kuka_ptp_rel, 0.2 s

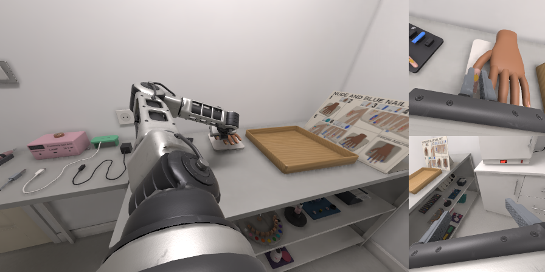R joints -4 60 47 135 -85 75 0, 379 -301 242, 76 49 -42, 55 -84 0, 110. L joints 50 112 -69 108 -134 74 103, 259 695 80, 2 76 -65, 100 -3 0, 12. Torso joints 313. Base. Head 78 27. Camera 59 90 395, 19 87 -45, 98 -21 0

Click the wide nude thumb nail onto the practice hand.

L: PTP_REL {A1 0.53, A2 0.91, A3 2.11, A4 0.77, A5 1.45, A6 1.65, A7 -1.81}
L: GRIP(0.0)
